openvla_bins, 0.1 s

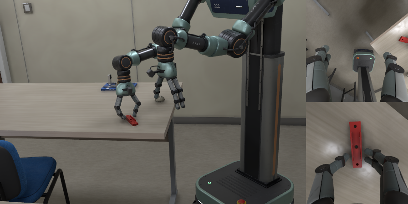R -110 57 1631, 12 99 12, -91 16 -38, 36, tips 0 -27 146, 12 26 147, -12 26 147. L 55 -9 1336, 6 94 33, -56 -24 79, 126, tips 0 75 145, 12 -74 147, -12 -74 147. Base. Camera 1366, -6 -94 -33

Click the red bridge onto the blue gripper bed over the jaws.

128 128 129 128 128 128 73 128 128 128 128 128 128 128 128 128 128 128 128 128 128 128 255 128 128 128 128 128 128 128 128 128 128 128 128
